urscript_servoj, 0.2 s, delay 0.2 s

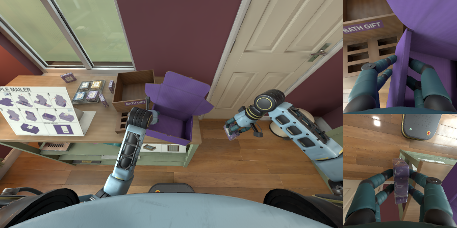R joints 9 61 -14 117 69 -95 -67, 396 -310 961, 1 14 -99, -16 98 13, 20, tips 19 -18 130, 19 18 131, -19 18 131, -19 -18 131. L joints -1 -4 -23 122 -17 -89 105, 473 105 963, 58 0 -82, -3 -100 -2, 4, tips 18 8 130, 19 -12 130, -19 -25 133, -19 0 128. Torso joints 786. Base. Head 0 54. Camera 126 -2 1476, 58 0 -82, 0 -100 0
servoj([0.1613, 1.0581, -0.2456, 2.0446, 1.2007, -1.6641, -1.1769]) # right
rq_move(209) # right
set_thumb([0.019, -0.018, 0.130]) # right
set_index([0.019, 0.018, 0.131]) # right
set_middle([-0.019, 0.018, 0.131]) # right
set_ring([-0.019, -0.018, 0.131]) # right
servoj([-0.0195, -0.0718, -0.4097, 2.1374, -0.2912, -1.5571, 1.8319]) # left
rq_move(247) # left
set_thumb([0.018, 0.008, 0.130]) # left
set_index([0.019, -0.012, 0.130]) # left
set_middle([-0.019, -0.025, 0.133]) # left
set_ring([-0.019, 0.000, 0.128]) # left
set_torso([0.786])
set_base([0.000, 0.000, 0.0000])
set_head([0.0014, 0.9508])

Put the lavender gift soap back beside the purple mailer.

servoj([0.1616, 1.0584, -0.2449, 2.0440, 1.2017, -1.6643, -1.1777]) # right
rq_move(243) # right
set_thumb([0.019, -0.001, 0.123]) # right
set_index([0.019, -0.010, 0.117]) # right
set_middle([-0.019, -0.010, 0.117]) # right
set_ring([-0.019, 0.011, 0.116]) # right
servoj([0.0322, -0.1189, -0.4366, 2.0590, -0.3250, -1.5515, 1.8627]) # left
rq_move(255) # left
set_thumb([0.020, -0.011, 0.118]) # left
set_index([0.016, 0.017, 0.114]) # left
set_middle([-0.021, -0.023, 0.133]) # left
set_ring([-0.020, -0.007, 0.125]) # left
